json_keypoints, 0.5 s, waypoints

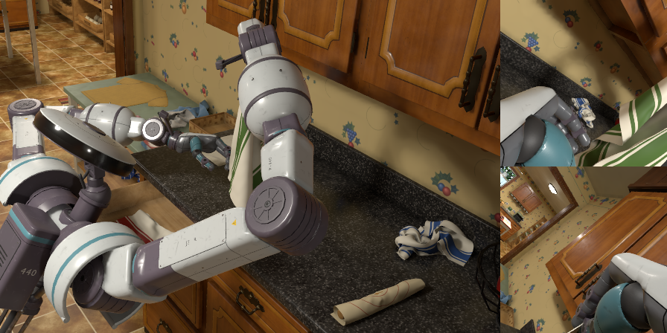R 638 -2 1478, 54 41 -74, 30 73 62, 0, tips 14 55 152, 30 59 154, 6 68 156. L 618 117 1108, -14 -96 -23, -99 14 0, 37, tips 21 -29 153, 30 -86 154, 5 -86 154. Base. Camera -305 -1171 1957, 55 68 -47, 79 -60 6
{"right": {"points": [572.4, -50.9, 1566.5, 634.6, -9.5, 1472.0, 640.6, 5.0, 1484.4], "thumb": [14.3, 54.5, 152.1], "index": [30.1, 59.1, 153.8], "middle": [5.7, 68.0, 156.3]}, "left": {"points": [633.8, 232.3, 1135.7, 589.5, 120.7, 1107.6, 645.5, 112.8, 1107.7], "thumb": [21.4, -29.2, 153.1], "index": [29.6, -86.0, 154.4], "middle": [5.5, -86.4, 154.1]}, "base": [0.0, 0.0, 0.000]}

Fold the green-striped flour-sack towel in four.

{"right": {"points": [572.2, -50.9, 1566.4, 634.5, -9.6, 1471.9, 640.4, 4.9, 1484.4], "thumb": [25.7, 86.5, 137.4], "index": [28.2, 38.9, 143.6], "middle": [6.5, 53.4, 148.8]}, "left": {"points": [642.4, 197.6, 1134.0, 594.3, 87.6, 1105.6, 650.0, 77.8, 1105.6], "thumb": [21.5, -28.9, 153.1], "index": [29.7, -85.9, 154.5]}, "base": [0.0, -0.1, 0.000]}
